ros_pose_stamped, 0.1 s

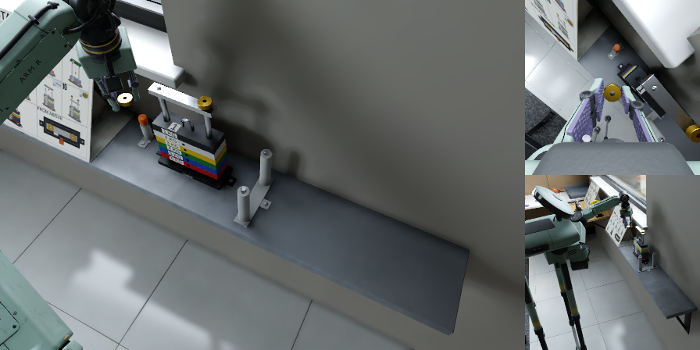R 721 245 255, 16 11 -98, 61 -79 1, 29. Base. Camera 262 -176 806, 54 15 -83, 30 -95 2
pose: {position: {x: 0.7207, y: 0.2446, z: 0.2549}, orientation: {x: -0.942, y: -0.320, z: -0.095, w: 0.028}}
gripper: {position: 0.0286}
base: {forward: 0.0000, left: 0.0000, turn_left: 0.000}

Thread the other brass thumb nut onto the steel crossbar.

pose: {position: {x: 0.7397, y: 0.2146, z: 0.2836}, orientation: {x: -0.977, y: -0.189, z: -0.101, w: 0.017}}
gripper: {position: 0.0174}
base: {forward: 0.0000, left: 0.0002, turn_left: 0.000}
